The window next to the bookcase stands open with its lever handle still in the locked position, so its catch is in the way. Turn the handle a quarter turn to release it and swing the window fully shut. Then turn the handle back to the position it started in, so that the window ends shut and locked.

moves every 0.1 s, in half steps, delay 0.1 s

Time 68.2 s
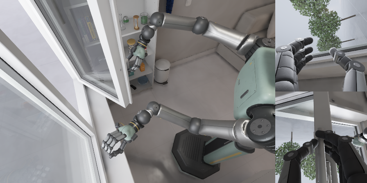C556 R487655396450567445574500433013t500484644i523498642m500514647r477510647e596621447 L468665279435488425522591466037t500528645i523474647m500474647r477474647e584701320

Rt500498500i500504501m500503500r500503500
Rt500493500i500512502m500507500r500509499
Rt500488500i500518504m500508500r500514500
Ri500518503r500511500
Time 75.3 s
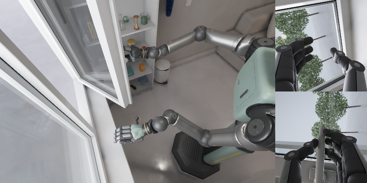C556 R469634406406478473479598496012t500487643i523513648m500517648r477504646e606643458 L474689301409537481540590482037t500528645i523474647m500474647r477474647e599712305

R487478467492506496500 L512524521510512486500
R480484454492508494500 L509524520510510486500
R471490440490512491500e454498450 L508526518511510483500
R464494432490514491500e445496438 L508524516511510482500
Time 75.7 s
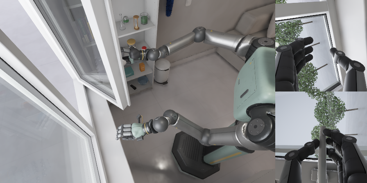C556 R466634400403483481485598491011t500489643i523512648m500517648r477505646e601642452 L476695306412548492548586486037t500528645i523474647m500474647r477474647e599711307

R458496426494516496500e440502423 L507522515509508484500
R456496426498518501500e441504412 L504520511506506487500
R456496433499518503500t500518490i500481492m500481493r500489494 L503514509504504488500
R461496441501516502500 L504506507503502490500
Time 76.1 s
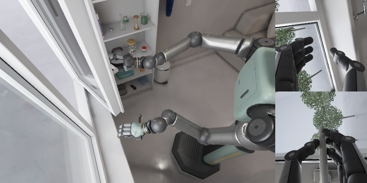C556 R456634386401487496487599490011t500489642i523511648m500517648r477506646e589642435 L477700310418558499557581488037t500529645i523474647m500474647r477474647e595710307

R469496453500512500500 L506500504
R478498465498508501500
R488498477499504503500 L507496502
R497498486501502502500
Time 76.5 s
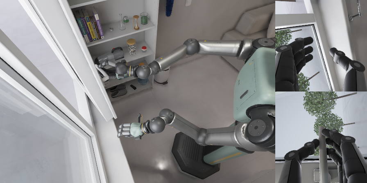C556 R449634378401486505486599490011t500488643i523510648m500517648r477505646e583642422 L477701310420560500560579488037t500529645i523474647m500474647r477474647e594710307

R504498492
R504498494500498500500
hold
hold
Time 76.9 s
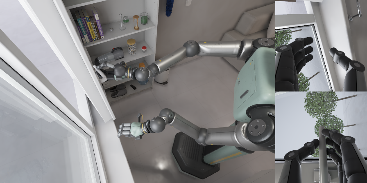C556 R448634377401486507486599491011t500488643i523510648m500517648r477505645e582642420 L477701311420560500560579488037t500529645i523474647m500474647r477474647e594710307

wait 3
L504496501
hold
hold
L504496499
hold
R504494499500500500500
hold
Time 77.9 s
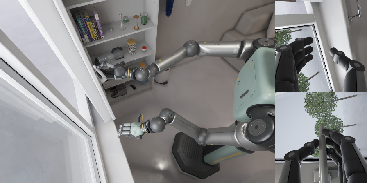C556 R448634377401487507486599491011t500488643i523510648m500517648r477505645e582642420 L477701310420560500560579488037t500529645i523474647m500474647r477474647e594710307

hold
hold
R504494501500500500500
hold
hold
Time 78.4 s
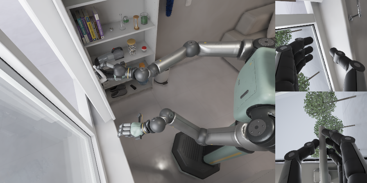C556 R448634377401488508487599491011t500488642i523510648m500517648r477505645e582642420 L477701310420560500560579488037t500529645i523474647m500474647r477474647e594710307

hold
R506500500501498502500t500513494i500487495m500487496r500493497 L504496501
R506500498501496504500t500504498i500496499m500496499r500498499
R506500498t500499500i500501500m500501500r500501500
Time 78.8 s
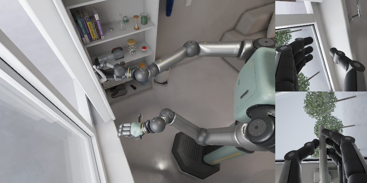C556 R448634377401487507486599491012t500488643i523510648m500517648r477506646e582642420 L477701310420560500560579488037t500529645i523474647m500474647r477474647e594710307

hold
R504500501i500502500m500501500
Rt500499500r500500499
Rt500497500i500504500m500503500r500503500
Rt500491501i500508499m500506499r500511500
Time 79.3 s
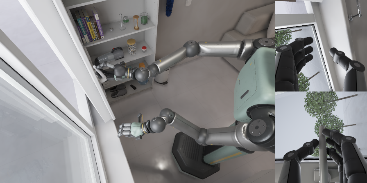C556 R448634377401486506485598491016t500486643i523512649m500519648r477508646e582642420 L477701310420560500560579488037t500529645i523474647m500474647r477474647e594710307

R507500502t500484501i500513498m500508499r500518500
R511500502t500483501i500514498m500509498r500519500 L504494505
R527500510501500496500t500484501i500514499m500510499r500516500 L506486519501500504500
R541504522499500492500t500486501i500512500m500510500r500513501 L509476539500500506500
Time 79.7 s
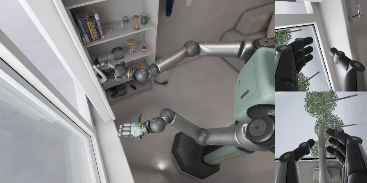C556 R449635377401486506486599491038t500472644i523525647m500527647r477524646e583642423 L477701311420560500559580489037t500529645i523474647m500474647r477474647e594709307

R558506535498500482500t500487501i500512500m500511500r500512501 L515462563498500511500
R569512546497500473500t500487500i500512500m500512500r500512500 L517450581497500516500e496492525
R573514553497500467500t500488500i500511500m500511500r500511500 L516442592498500520500e489490517
R571520554498500463500t500493500m500507500 L514438592498500520500e482488517
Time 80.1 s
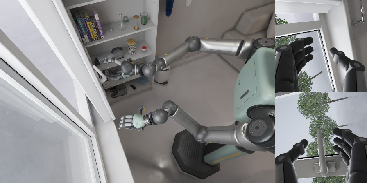C556 R461638385400502507502599490065t500458645i523538647m500540647r477539647e591645439 L479692325415552500552585488037t500528645i523474647m500474647r477474647e593708311

R567524555498500463500t500497500m500503500 L513434588499500522500e480484522
R569528559498500463500 L511430587499500523500e477484520
R571532565498500463500t500501500 L509426583500502525500e478482522
R572536569499500465500e521522518 L509424582500502525500e482480527
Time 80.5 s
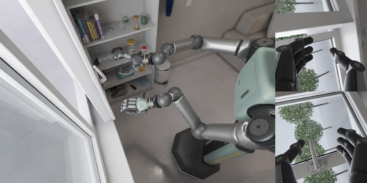C556 R476644397404529506528595488074t500453645i523544647m500544647r477544647e599653447 L481678345407537499537592487037t500529645i523474647m500474647r477474647e589705316

R572538569498500469500 L508420580501504527500
R572540570497500473500 L505414577502504531500e474480517
R570542569499500477500 L502414569503504533500e467480509
R569542567499502479500 L500410561503504533500e467478509
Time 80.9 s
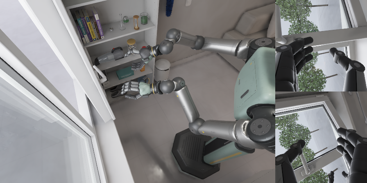C556 R492653413412548505547587487073t500454645i523544647m500544647r477544647e606656454 L482660362401516501516598487037t500529645i523474647m500474647r477474647e584700321

R560538560499502485500 L498416549502506531500e472482503
R553536550499500492500 L498426539504506530500e463484491
R543528538 L496440527503506527500e465486484
R531518528499500496500 L497454516503504520500e475490487
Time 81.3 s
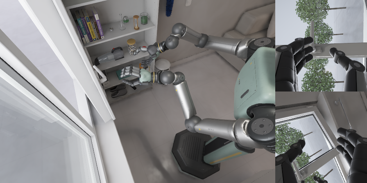C556 R504662426417555506554583487073t500454645i523544647m500544647r477544647e617659461 L481643373400494505493599488037t500529645i523474647m500474647r477474647e577697320

R517508513499500498500 L499474504
L501492497
hold
hold
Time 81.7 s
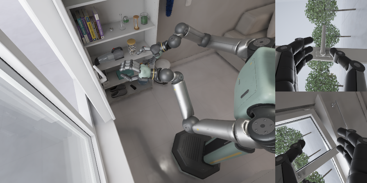C556 R507664429417556506555583487073t500454645i523544647m500544647r477544647e620659463 L481638375401488506487599489037t500529645i523474647m500474647r477474647e576696320

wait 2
R501498496
L501500496
R501496496
hold
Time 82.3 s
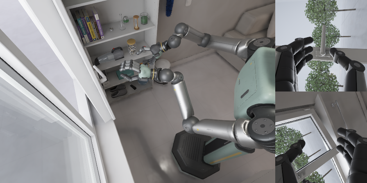C556 R507664429417556506555582487073t500454645i523544647m500544647r477544647e619659463 L481639374401488506487599489037t500529645i523474647m500474647r477474647e576696320

hold
hold
L478498497t500497501i500504500m500504500r500504500
L451498498498502501500t500496501i500505500m500505500r500505500
L427498497t500496500i500505500m500505500r500505500
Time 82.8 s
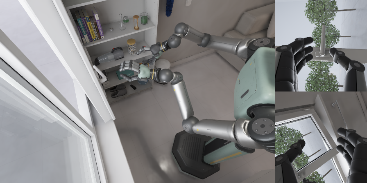C556 R507663429417556506555583487073t500454645i523544647m500544647r477544647e619659463 L477638375401487506487599489035t500528645i523475647m500475647r477475647e573695319

L413498498500502500500t500495500i500505500m500505500r500505500
L411496499500504500500t500494500i500505500m500505500r500505500
L418494500i500505500m500505500r500505500
L435494501t500495500i500505500m500505500r500505500
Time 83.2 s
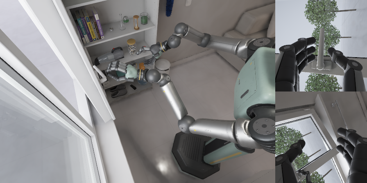C556 R507664429417556506555582487073t500454645i523544647m500544647r477544647e619659463 L458638375401487507487598488024t500522645i523481647m500481647r477481647e565688319

L452494502t500495500i500505500m500505500r500505500
L468494500t500495500i500505500m500505500r500501500
L478494497t500495500i500505500m500501500
L484498497t500495500i500505500
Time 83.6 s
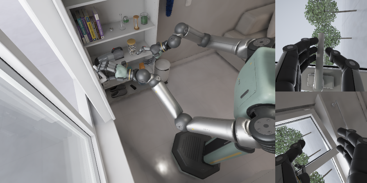C556 R507663429417556506555583487073t500454645i523544647m500544647r477544647e619659463 L448637376401487508486598488015t500517645i523487647m500484647r477485647e562684320

L490498497t500499500i500506500
L497498497t500499500i500501500m500503499r500501500
Lt500490496i500505498m500507498r500506498
Lt500480490i500509495m500512495r500511496
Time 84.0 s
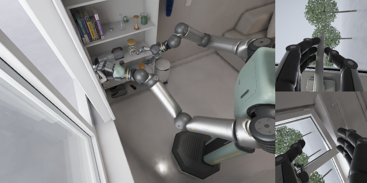C556 R507663429417556506555582487073t500454645i523544647m500544647r477544647e619659463 L447637376401487508486598489014t500516645i523489647m500484647r477484647e561684320

Lt500474486i500514494m500515494r500514495
Li500515493m500515494r500510496
Li500516493m500516494
hold
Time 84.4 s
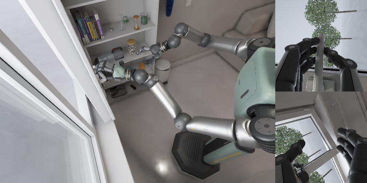C556 R507664429417556506555582487073t500454645i523544647m500544647r477544647e619659463 L446637376401487508486598489010t500512644i523488647m500485647r477497642e561684320

Li500517493
hold
L497498492497500499500
L492498488497502499500
L482498479499506498500
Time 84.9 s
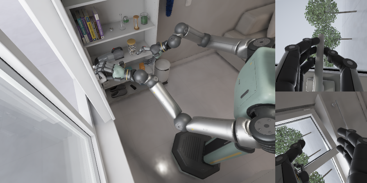C556 R507663429417556506555583487073t500454645i523544647m500544647r477544647e619659463 L446637375401487510486598488010t500512644i523488647m500485647r477498642e561684318

L475498470499508498500
L464500464497508499500
L456500458497512499500
L450500453499514498500
